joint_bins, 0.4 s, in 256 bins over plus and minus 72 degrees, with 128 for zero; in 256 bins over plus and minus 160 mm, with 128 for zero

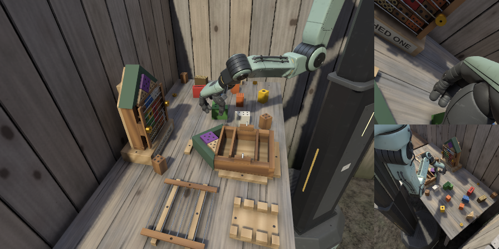R joints -94 4 100 -38 -96 53, 177 437 123, 10 -20 -98, 88 48 0, 43, tips 19 25 149, 30 87 150, 8 87 150, -13 48 80. Torso joints 831. Base. Camera -517 806 637, 76 -26 -59, -39 -92 -10

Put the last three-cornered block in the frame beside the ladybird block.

151 118 139 130 129 132 95 128 128 128 128 128 128 128 128 128 128 128 128 128 128 128 128
